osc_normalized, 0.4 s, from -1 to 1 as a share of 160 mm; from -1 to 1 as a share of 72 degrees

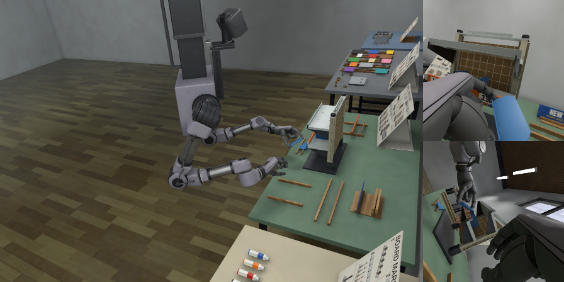R 382 -135 146, 83 12 -54, 31 71 63, 21, tips 15 29 124, 22 65 125, 5 65 125, -11 40 66, -27 38 59. L 502 140 136, 39 -74 -55, -91 -21 -36, 50, tips 14 -3 125, 25 -92 126, 5 -45 63, -12 -42 56, -28 -40 51. Base. Camera 104 -1474 1095, -4 87 -49, 99 -1 -10

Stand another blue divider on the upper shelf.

[-0.026, 0.260, 0.122, -0.035, -0.172, 0.126, 0.58, -0.003, -0.020, 0.003, -0.001, 0.010, 0.003, 0.000, -0.002, 0.002, 0.000, -0.001, 0.007, 0.001, -0.003, 0.006, -0.125, -0.322, 0.153, -0.016, -0.141, -0.168, 0.27, 0.000, 0.000, 0.000, 0.000, 0.000, 0.000, 0.000, 0.000, 0.000, 0.000, 0.000, 0.000, 0.000, 0.000, 0.000, 0.000, 0.000, 0.000]
